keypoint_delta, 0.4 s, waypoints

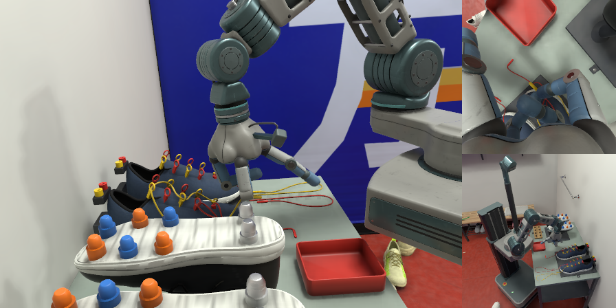R 13 316 602, 12 99 0, -99 12 0, 83, tips 0 -126 136, 8 0 135, 0 -23 98, -7 0 135. Base. Camera 433, -2 34 94, 100 7 0

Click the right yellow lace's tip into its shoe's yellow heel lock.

R448445499427527499437470502t500500500i494500495m500500500r506500495 B500500500
